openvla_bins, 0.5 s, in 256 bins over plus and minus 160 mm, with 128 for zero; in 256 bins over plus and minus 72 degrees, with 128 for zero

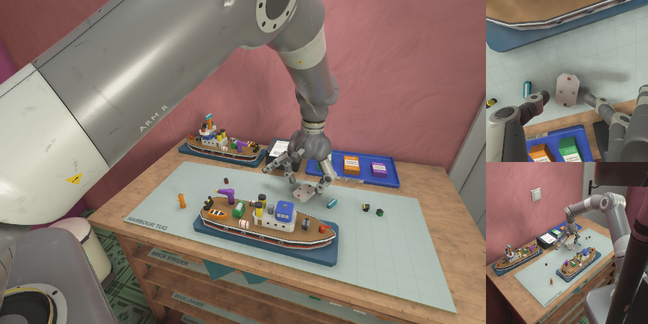R 188 62 733, 4 84 54, -77 -32 55, 64, tips 0 -44 176, 30 124 157, 0 42 178, -30 125 157. Base. Camera 505, -5 -85 -53

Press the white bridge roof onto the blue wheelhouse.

128 136 133 129 128 128 91 128 132 128 128 128 128 128 124 128 128 128 128 128 128 128
